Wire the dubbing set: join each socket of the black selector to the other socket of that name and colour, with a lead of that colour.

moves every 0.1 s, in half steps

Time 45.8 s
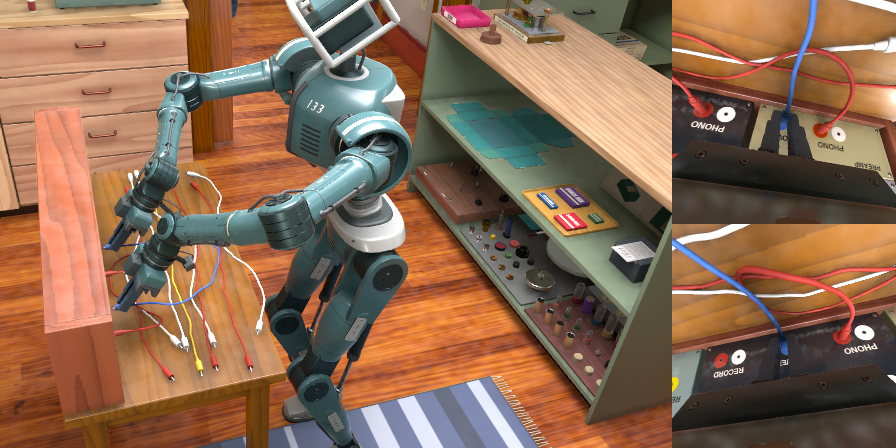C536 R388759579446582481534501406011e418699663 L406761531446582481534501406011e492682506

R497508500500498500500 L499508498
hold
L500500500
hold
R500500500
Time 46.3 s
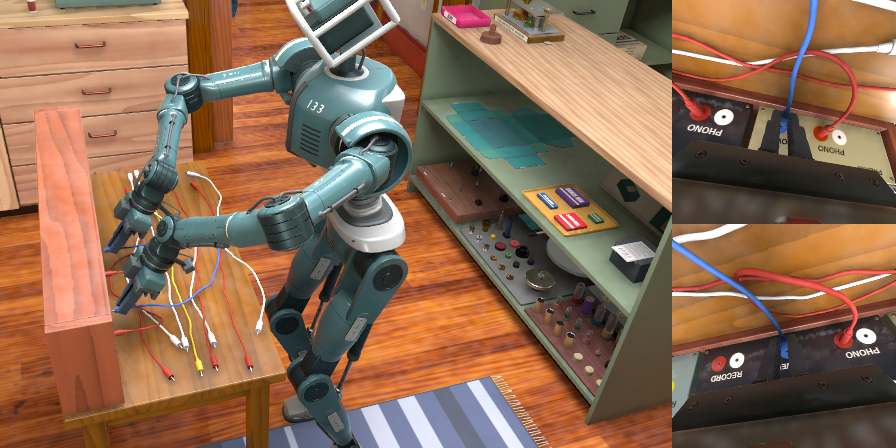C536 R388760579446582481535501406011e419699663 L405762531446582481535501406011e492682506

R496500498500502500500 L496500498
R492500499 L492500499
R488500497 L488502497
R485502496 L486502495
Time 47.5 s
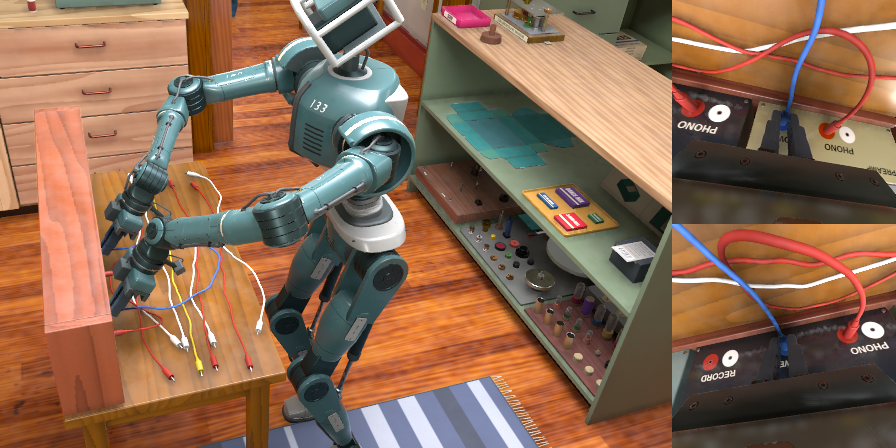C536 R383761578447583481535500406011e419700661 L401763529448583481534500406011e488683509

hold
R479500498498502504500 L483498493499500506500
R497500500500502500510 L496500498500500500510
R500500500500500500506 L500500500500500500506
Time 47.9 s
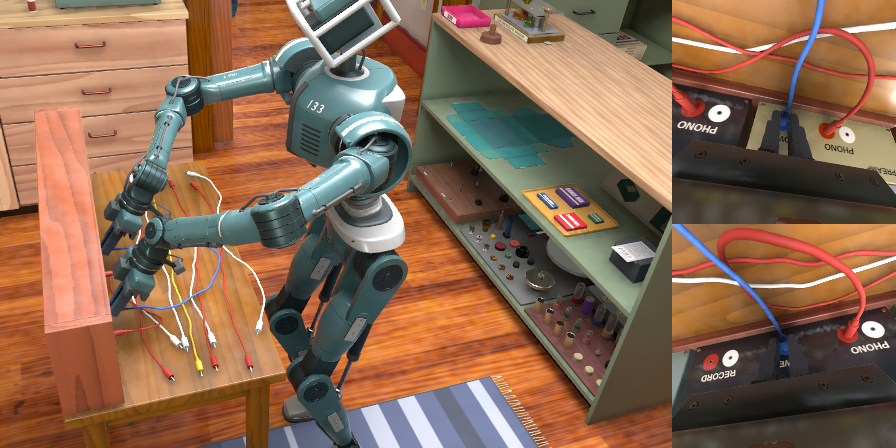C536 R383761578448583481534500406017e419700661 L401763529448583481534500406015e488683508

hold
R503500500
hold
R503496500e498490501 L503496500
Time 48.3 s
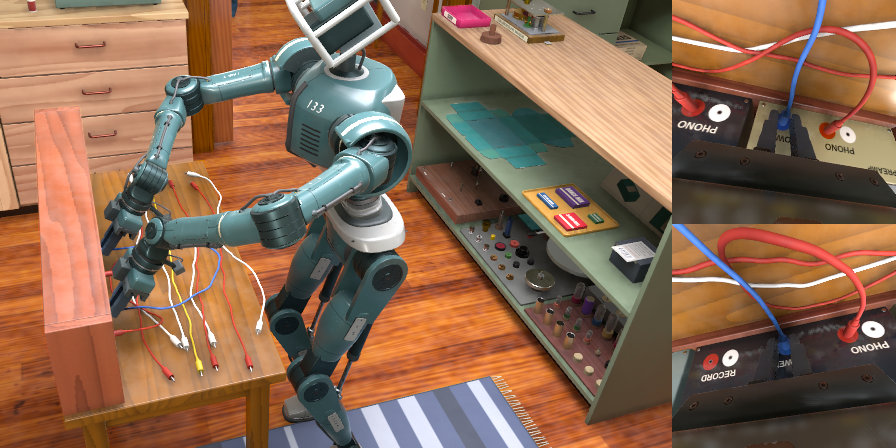C536 R383761578447583481534500406017e419700661 L401763529448583481534500406017e489683508

R504490502 L504490502
R507480507500502500500 L508478501
R509474516500506500500 L516472501500496500500
R506476535500514500500 L525476494500488500500
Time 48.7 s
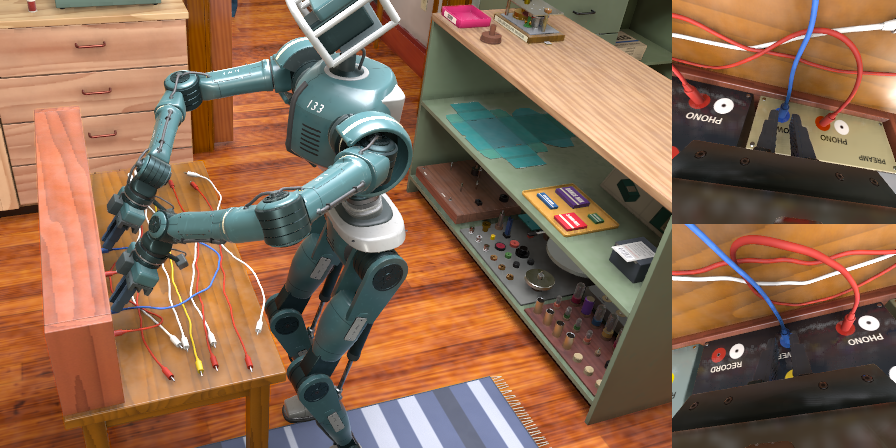C536 R385756580447583482532500405017e418698663 L403758529448583480536500407017e491681507

R501486559500522500500 L532486487500478500500e514486492
R495496582500530500500 L541492478500468500500
R491500597500538500503e493494555 L547498473500462500503
R489504604500544500500 L551502471500458500500
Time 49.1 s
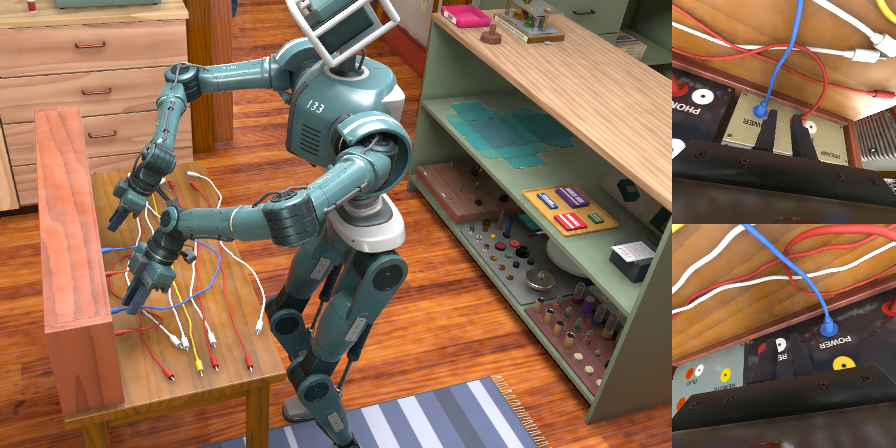C536 R384755598444583495509500400020e417697673 L412757524454583468557500418020e494679505

R488504603500548500500 L549502472500454500500
R488506600502550499500 L549502472500450500500
R487506598502552499500e501504536 L547504473499448498500
R486504597503554500500e503502538 L549504472499448498500
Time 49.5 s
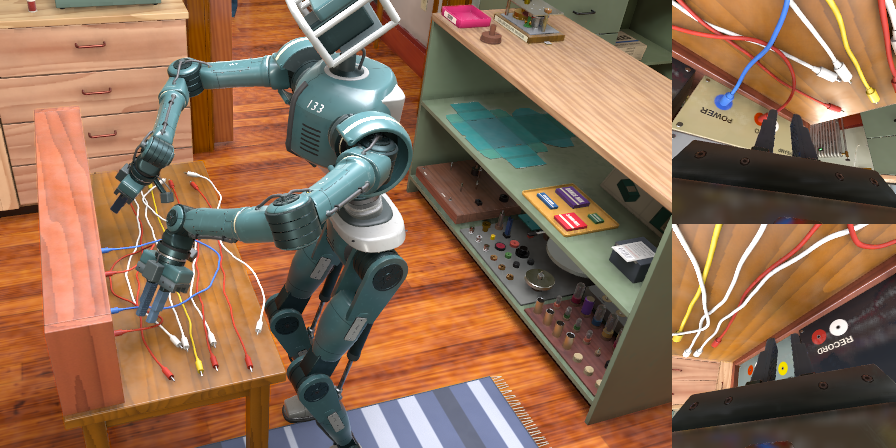C536 R382756616445583513477500403020e417698683 L421757519466583455580500439020e495680504

R486502597501554502500e503502535 L547504473498448501500
R489504597501552502500e505504541 L549504472498448501500
R489504597500552500500e506502543 L550504474500448500500
R488504600502552499500e508502546 L550502474500448500500
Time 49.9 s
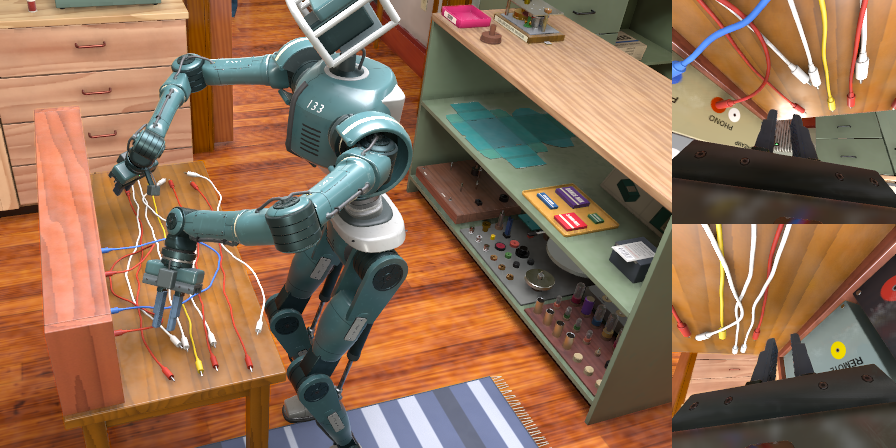C536 R379757639455582535438500421020e418698691 L433758513488582445597500478020e495681504

R488504603502552499500e509502543 L552504473500450500500
R491506603500552500500e511502546 L553504474500450500500
R491504603501550502500 L553504474500450500500
R491502600501548502500 L550502474500452500500
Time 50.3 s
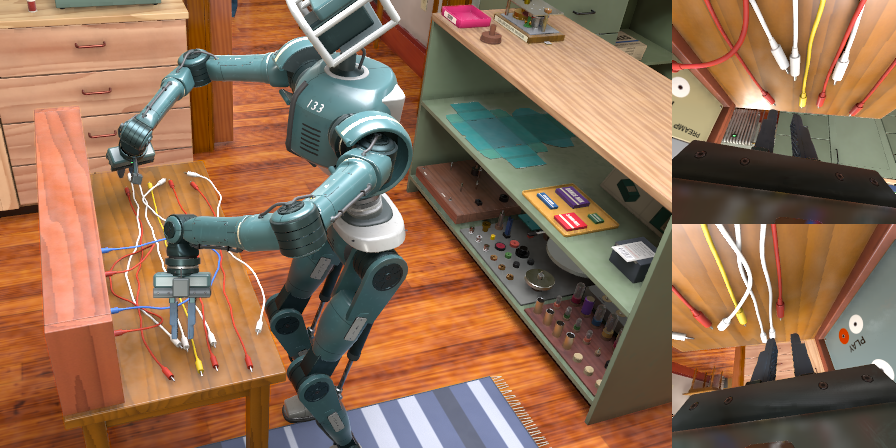C536 R377758661471582549414500449020e420699701 L444759507508582444599500514020e498683503

R493504589502544499500 L545504477499456498500
R495502568500534500500 L534502483499466498500
R496502542500522500500 L522502489500478500500
R498500521 L511500495
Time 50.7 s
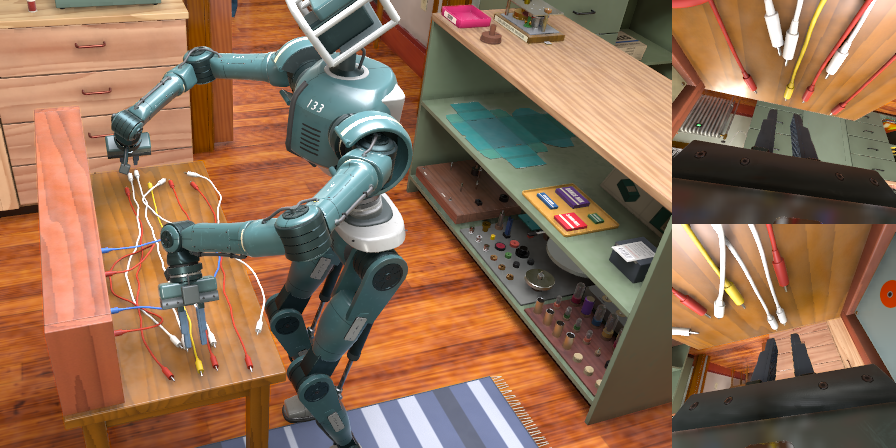C536 R376758673482582554405500469020e423699707 L450759504520582447594500535020e500684501

L504500499500498500500
hold
hold
R495506511500500500497 L500504500
R489514525 L499508498
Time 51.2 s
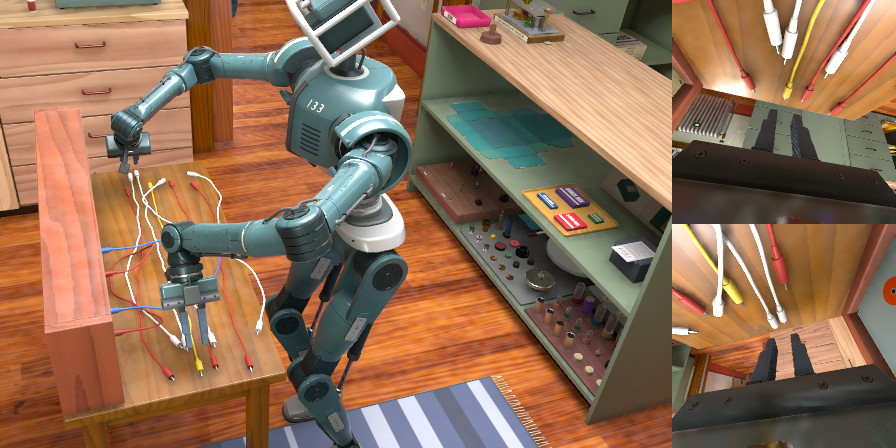C536 R376759674482582554405500469018e423699708 L450759504520582447594500535020e500684501

R482524547501498502500 L500514500
R478532558e512502526 L500518500
R480538554e510504520 L502526499
R484540539500498500500e507504513 L500530497
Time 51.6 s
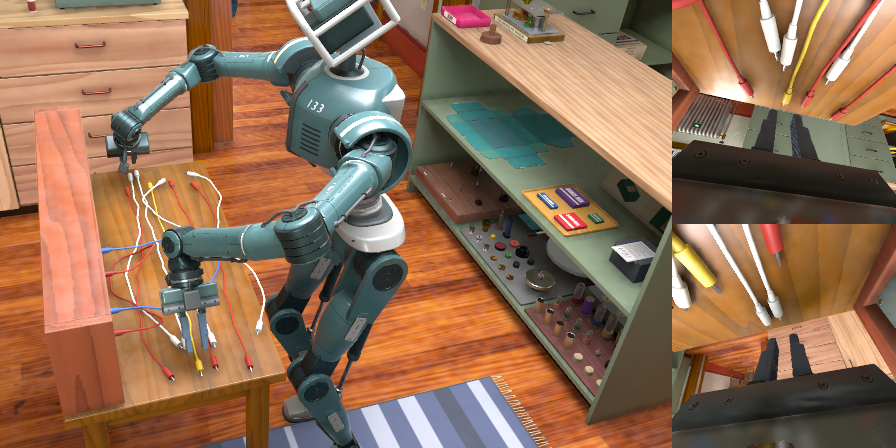C536 R372765685481582554405500468017e425700713 L450763504520582447594500535020e499686502

R492538523e504508505 L500530497
R497528510e502512499 L502526499
R503518493 L503522498
R505510479 L502520496
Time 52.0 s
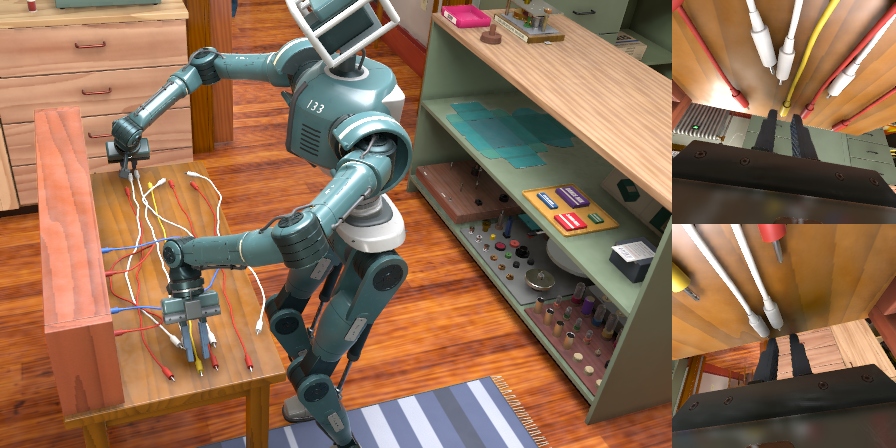C536 R371771687481582554405500467017e426702713 L451769503520582447594500535020e499688502

R511504470 L502516496
R513502466 L500512497
R511500467 L500510497
R510500473 L500510497
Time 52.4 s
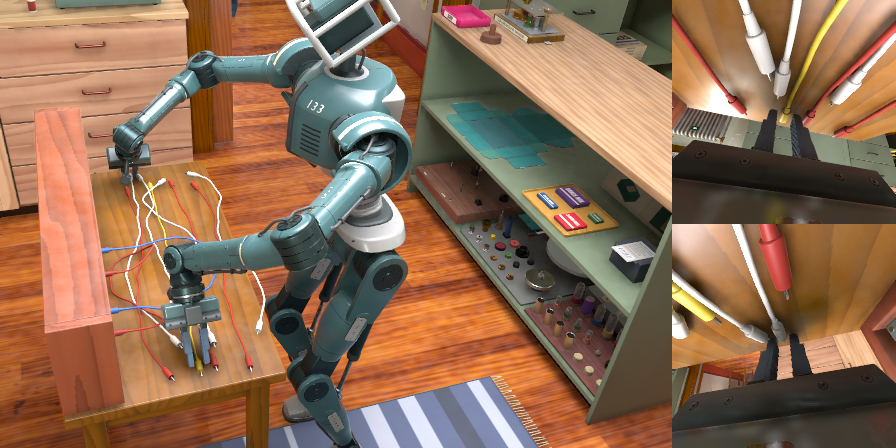C536 R373772681481582554406500467017e424703709 L451772503520582447594500535020e498690502

R508500474 L500508497
R508502477 L502506499
R506502481 L502504499
R505502484
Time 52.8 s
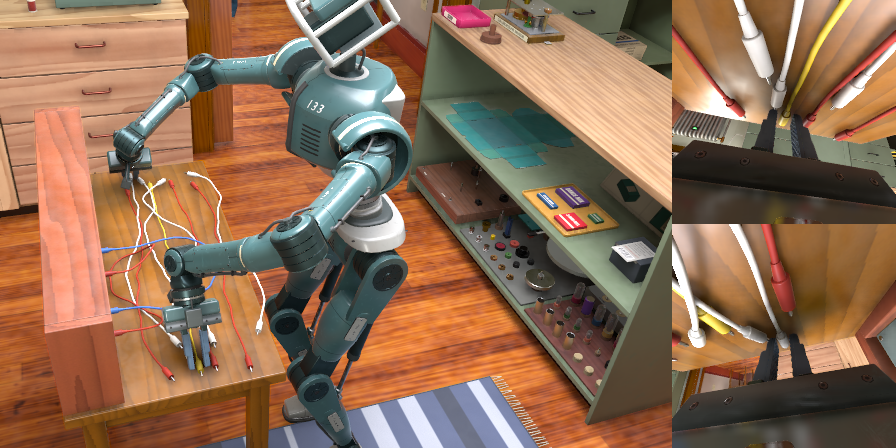C536 R374772676481582555405500467017e423704707 L451773502520582447594500535020e498690502

R505504486 L500504500
R503504490
hold
R501504494499498498483 L500504500500500500480
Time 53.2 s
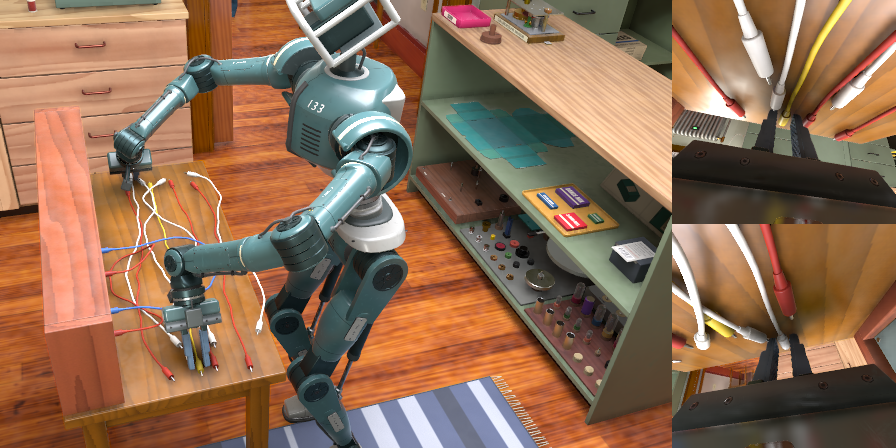C536 R375772675481581555405500468017e423705706 L451773502520582447594500535020e498690502

hold
hold
hold
hold
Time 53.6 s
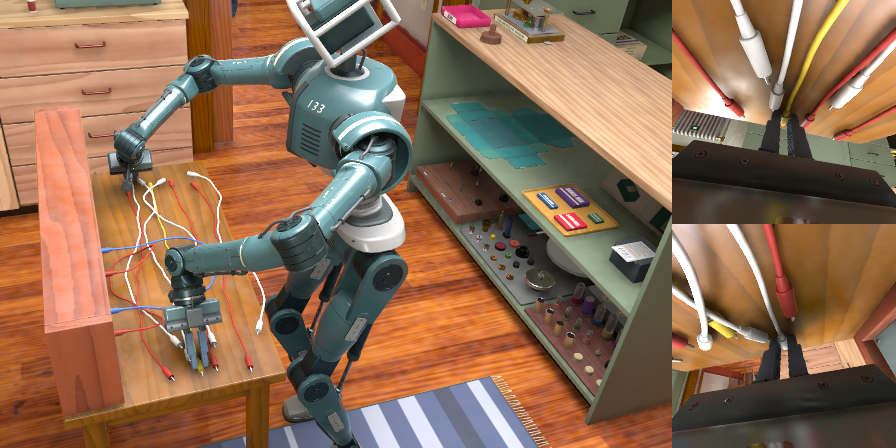C536 R375772675481581555406500467011e423705706 L451773503520582446594500535011e498690502

hold
R501496494 L497496500
R501486492 L495486504
R500470493501496502500 L489470515500506500500
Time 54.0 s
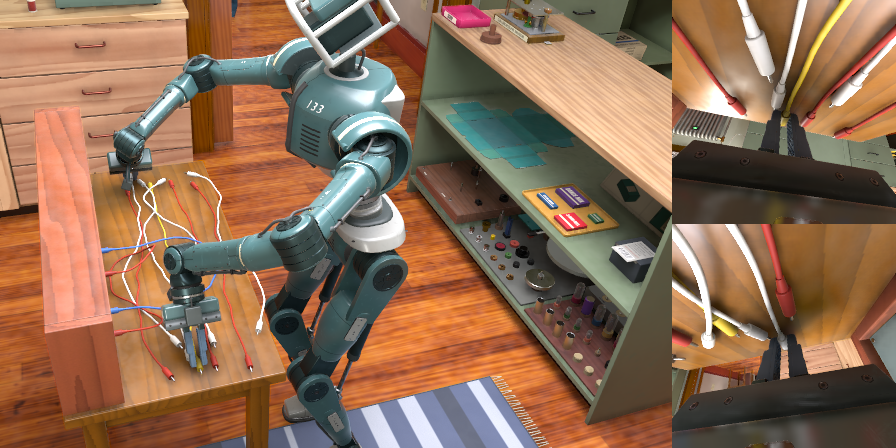C536 R375770674481582554406500466011e423704706 L451771503520582447594500535011e498690502

R500460493503490500500e496476505 L482458530500512500500e486474505
R497460490503478500500 L465456547500522500500
R493466487500468500500 L450458561500532500500
R492472486500460500500 L443462571500538500500
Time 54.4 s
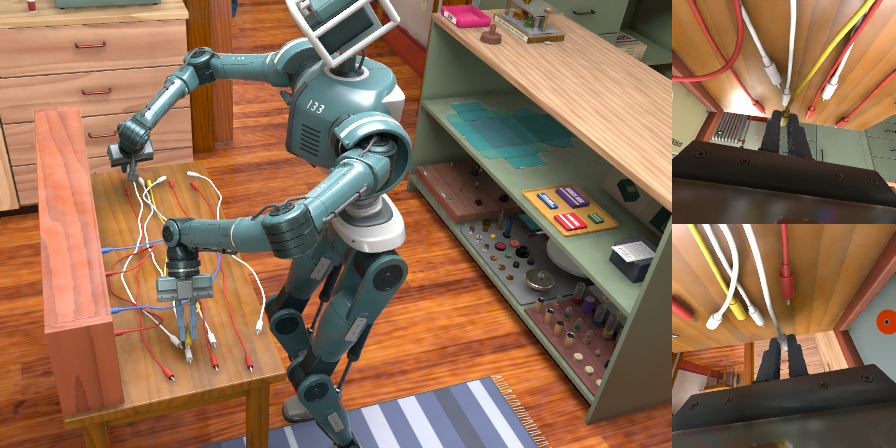C536 R374762671471581551413500450011e423700708 L443762514510582444599500517011e494685505

R491472484500458500500 L441464575500542500500
R491472484500458500500 L439464576500542500500
R489472485500456500500 L438464574500542500500
R490478483500454500500 L441468572500544500500
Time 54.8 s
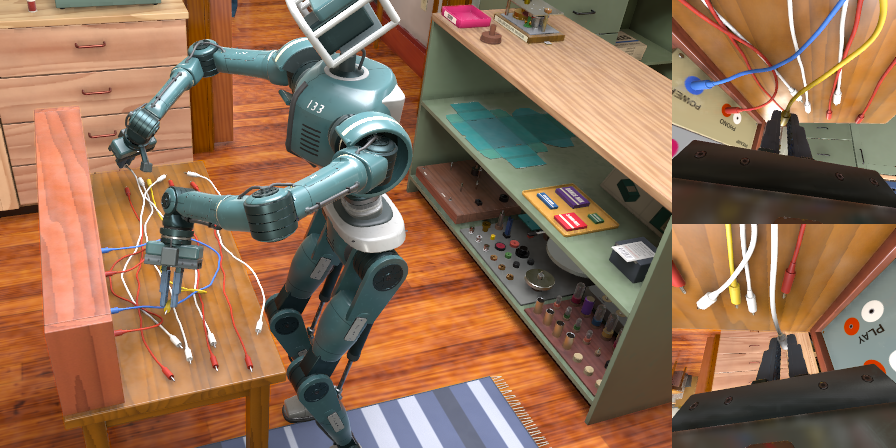C536 R372757668456581539433500425011e425697713 L430755529492582443599500486011e485681511

R489484481500454500500e512482526 L443474568500546500500
R489490478500452500500e512480526 L447480563500546500500
R488496477500448500500 L449482559500548500500
R487500475500448500500 L452484557500548500500
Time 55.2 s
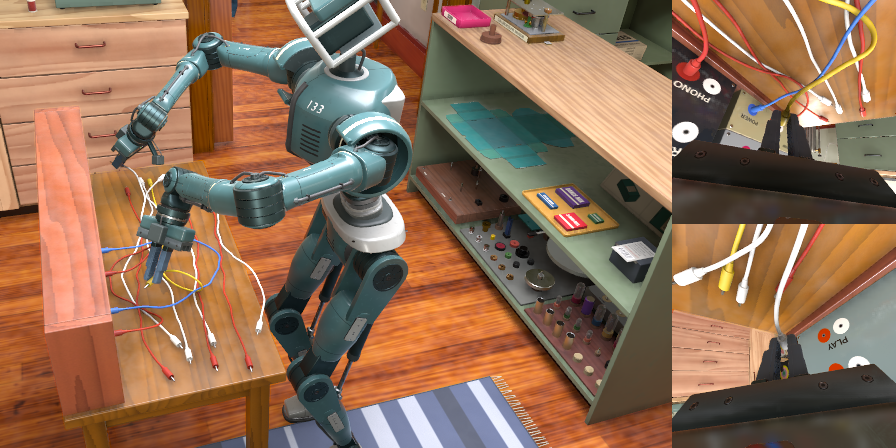C536 R370755664445581521464500407011e427693719 L419750543474582449589499454011e479679516

R487500475500448500500 L455484557501548502500
R488500474500446500500 L455486557501548502500
R490500475500446500500 L455486557500548500500
R490500475500450500500 L453486558500548500500
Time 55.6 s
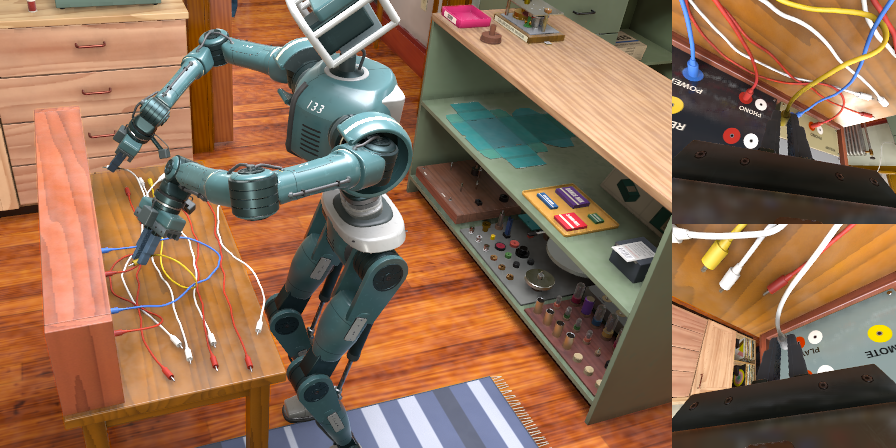C536 R368755658441581499502501400011e431693724 L410747555458582461567500426011e476676519

R490500475500454500500 L455486560500544500500
R491500477500464500500 L453484561500536500500
R492500479500472500500 L451484562500530500500
R492500481500480500500 L450484563502524499500
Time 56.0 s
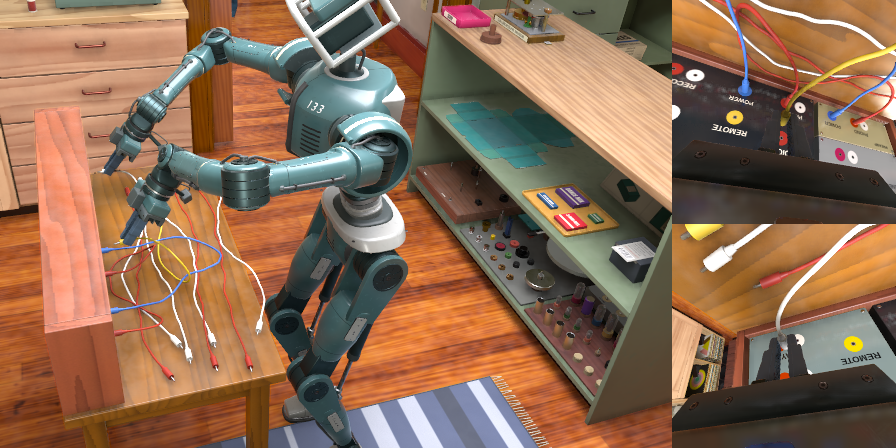C536 R366755654443581485526501404011e432692726 L400744568449582473546500411011e472675525

R492500481500486500500 L451486565503522500500
R492504481500490500500e489496485 L455490560501518502500
R489510485500492500500 L460498546498514501500
R490518490 L468510528500510500500
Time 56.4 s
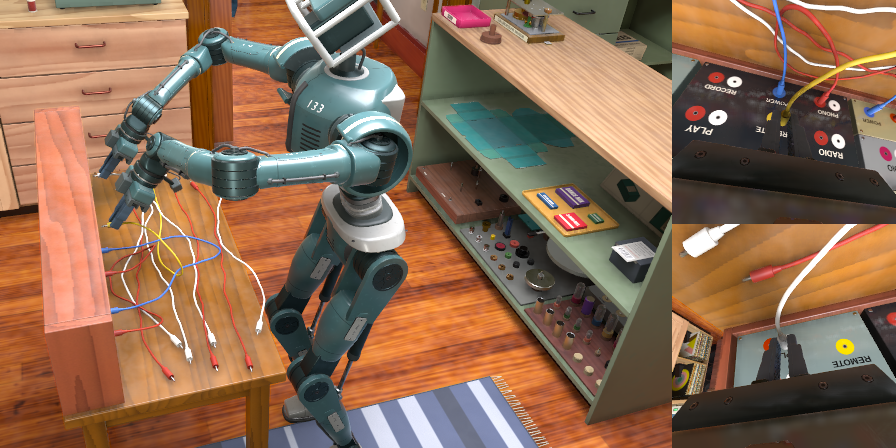C536 R363756650444581481533501406011e430692724 L391743579447582480535500406011e466676533

R490526493499498498500 L479520512
R491522494500498500500 L490520503
R494516499 L494514499
R500508500 L497508500
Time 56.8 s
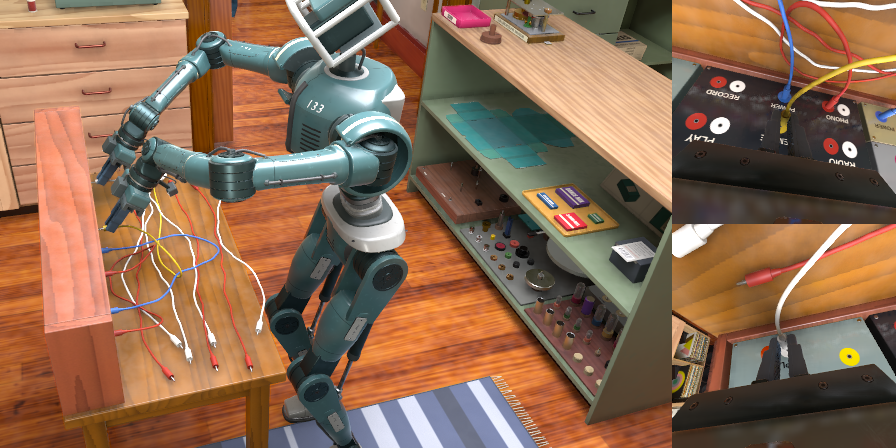C536 R362760649444581480534501406011e429694722 L389746580446582481534500406011e465678536

R500502500
hold
hold
R496500498 L496500498
R492500496 L492498496
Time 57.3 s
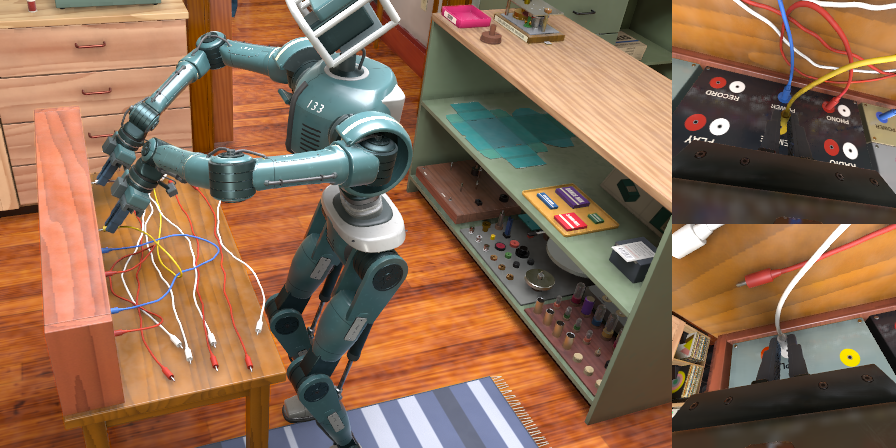C536 R362760649444581481534501406011e429694721 L388746580446582481534500406011e465679536

R488500494500500497500 L489500495
R486500495 L486502495
R481500494500500500500 L483502493
R477502492 L479500491498500501500
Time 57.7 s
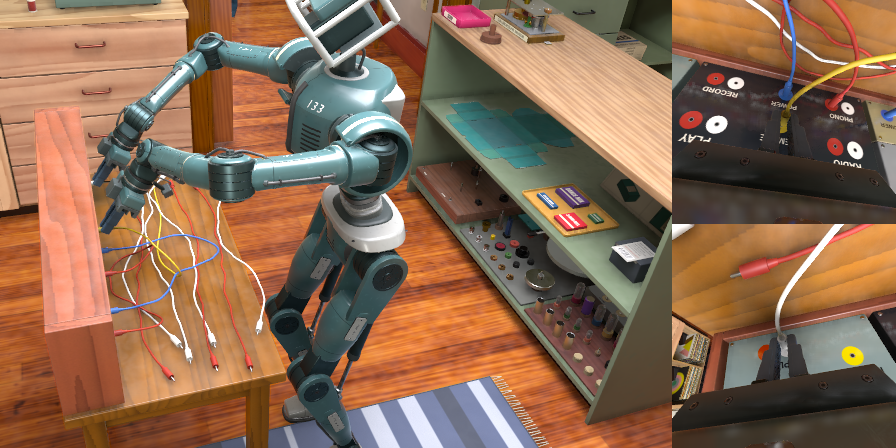C536 R359761648446582481534500406011e428694719 L386747579447582481534501406011e464680537

R471500491498500504500 L475498489498500504500
R465500489499500506500 L468498486
R463498487497500507500 L466498487499500506500
R461498486 L462498485499500508500
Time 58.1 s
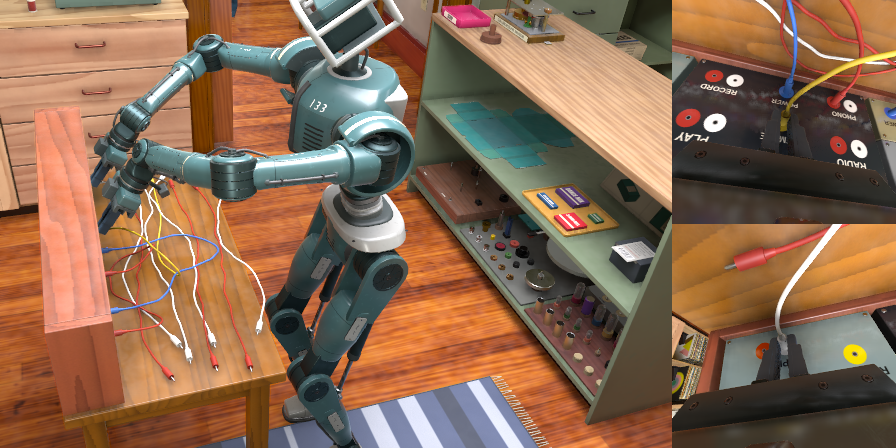C536 R357761647445582481534501406011e426695717 L383747578447582481534500406011e464681538

R467498489497500507500
hold
hold
R484500495498500504500 L485498493498500504500
